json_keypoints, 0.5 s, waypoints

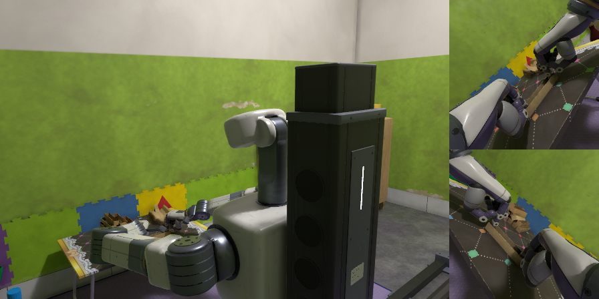R 806 -100 318, 41 23 -88, 78 40 47, 0, tips 21 44 80, 17 49 125, 6 44 74, -10 40 66, -22 39 59. L 801 15 318, 41 -23 -88, -77 43 -47, 0, tips 21 -44 80, 17 -48 124, 6 -43 75, -10 -40 66, -22 -39 60. Base. Camera -452 537 966, 77 -61 -19, -62 -78 -3
{"right": {"points": [756.6, -127.9, 424.0, 798.1, -104.4, 313.4, 813.8, -96.3, 322.8], "thumb": [21.1, 44.2, 80.3], "index": [17.4, 48.6, 124.8], "middle": [6.2, 43.7, 74.4], "ring": [-10.1, 40.0, 66.2], "little": [-22.3, 38.5, 59.3]}, "left": {"points": [751.6, 43.0, 424.4, 793.0, 19.8, 313.7, 808.4, 11.1, 323.1], "thumb": [21.1, -44.2, 80.3], "index": [17.2, -47.5, 124.4], "middle": [5.9, -43.3, 74.8], "ring": [-9.9, -40.3, 66.3], "little": [-22.1, -38.8, 59.8]}, "base": [0.0, 0.0, 0.000]}

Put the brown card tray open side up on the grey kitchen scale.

{"right": {"points": [758.3, -114.0, 453.8, 797.3, -94.0, 341.6, 813.7, -86.7, 350.4], "thumb": [21.6, 45.0, 80.5], "index": [17.4, 48.5, 125.1], "middle": [6.6, 43.9, 74.0], "ring": [-10.0, 40.0, 66.1], "little": [-22.3, 38.6, 59.3]}, "left": {"points": [745.7, 41.5, 461.5, 787.1, 18.3, 350.9, 802.5, 9.6, 360.3], "thumb": [21.2, -43.9, 80.7], "index": [16.7, -47.8, 124.7], "middle": [5.9, -43.6, 75.0], "ring": [-10.1, -39.7, 66.9], "little": [-22.0, -38.8, 60.1]}, "base": [0.0, -0.2, 0.000]}
